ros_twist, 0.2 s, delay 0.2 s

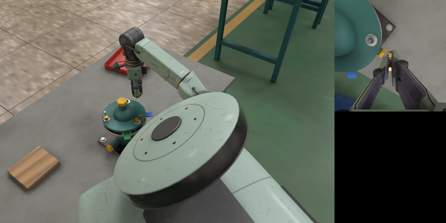R 748 -179 176, 0 0 -100, 90 -45 0, 4. Base. Camera -135 164 1004, 62 -34 -71, -48 -88 0

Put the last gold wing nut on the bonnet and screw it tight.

twist: {linear: {x: -0.028, y: 0.095, z: 0.034}, angular: {x: 0.00, y: 0.00, z: 0.94}}
gripper: {position: 0.000}
cmd_vel: {linear: {x: 0.000, y: 0.000}, angular: {z: 0.00}}
